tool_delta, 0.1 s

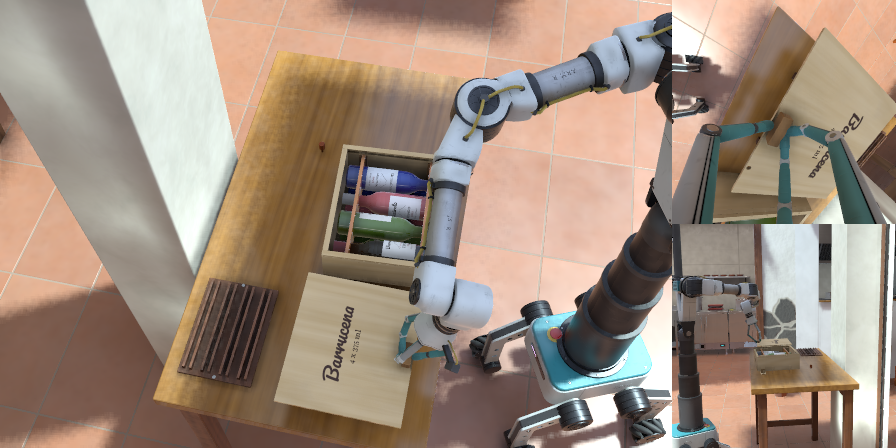R 101 1499 603, -33 94 7, -92 -34 21, 9, tips 0 -24 197, 3 3 199, -3 3 199. Base. Camera 1611, -2 85 52, 100 3 0

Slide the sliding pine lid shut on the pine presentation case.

R500514459499500500556t500540483i453471465m547471465 B500500500
